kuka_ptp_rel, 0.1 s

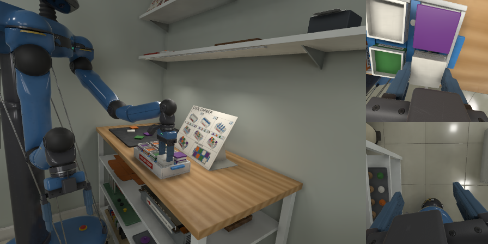R joints 50 -6 128 0 -104 0, 309 -488 825, 20 -24 -95, -76 -65 0, 94. L joints -36 50 56 0 -106 67, 576 -149 885, 0 0 -100, 51 -86 0, 57. Torso joints 600. Base. Camera 563 -1026 1232, 9 97 -20, 99 -8 6

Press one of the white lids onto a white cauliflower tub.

L: PTP_REL {A1 0.02, A2 -0.05, A3 0.10, A4 0.00, A5 -0.08, A6 -0.02}
L: GRIP(66.8)
